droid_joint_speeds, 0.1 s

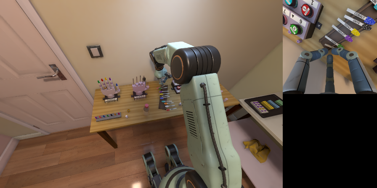R joints 7 33 74 -19 61 -81, 579 -147 756, -4 -31 -95, 11 94 -31, 11, tips 0 -14 146, 11 7 146, -11 7 146. Torso joints 63. Base. Camera 83 187 1301, 61 -19 -77, -30 -95 0

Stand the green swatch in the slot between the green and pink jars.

[0.02, -0.04, 0.34, -0.05, -0.26, 0.14, 0.92, 0.000, 0.000, 0.000, 0.000, 0.000, 0.000, 0.000, 0.000, 0.000, 0.000, 0.000, 0.000, 0.00]
